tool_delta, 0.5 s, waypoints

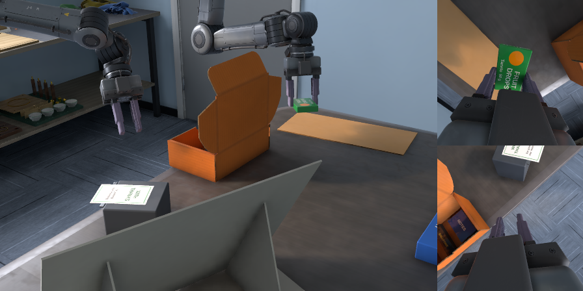R -226 507 1196, 22 79 -58, -93 0 -36, 30. L 221 535 1420, 3 98 -22, -100 2 -7, 57. Base. Camera 631, -1 42 91, 100 3 0

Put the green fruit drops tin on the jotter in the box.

R500500500500500500500 L490617484504506463490 B500500500
